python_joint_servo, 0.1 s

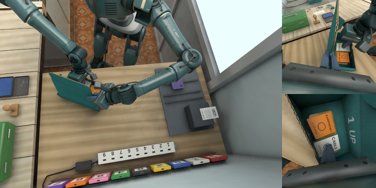R joints 109 -1 -124 94 -93 55 3, 461 48 41, 32 2 -95, 95 5 32, 0. L joints 81 59 -82 97 -58 51 -69, 518 160 156, 22 -76 -61, -96 -6 -27, 5. Torso joints 393. Base. Camera 634 396 836, -32 -6 -95, -42 90 9
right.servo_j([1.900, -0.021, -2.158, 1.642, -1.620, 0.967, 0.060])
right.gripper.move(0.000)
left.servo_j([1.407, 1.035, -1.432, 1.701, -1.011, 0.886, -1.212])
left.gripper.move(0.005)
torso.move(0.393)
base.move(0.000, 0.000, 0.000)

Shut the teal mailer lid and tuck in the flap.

right.servo_j([1.901, -0.025, -2.169, 1.644, -1.653, 0.955, 0.086])
left.servo_j([1.406, 1.035, -1.432, 1.700, -1.011, 0.884, -1.212])
left.gripper.move(0.000)
